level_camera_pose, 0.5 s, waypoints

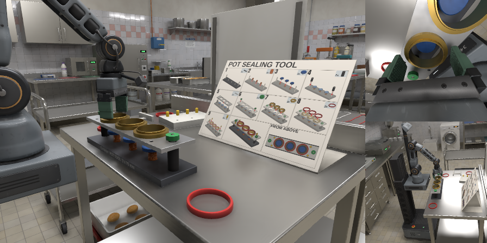R -213 154 758, -1 100 -1, -19 -1 -98, 94. Base. Camera 273, 0 24 97, 100 1 0
R447539439499600499481499402094 B500500500

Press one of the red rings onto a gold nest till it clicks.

R442534454500600499490499401094
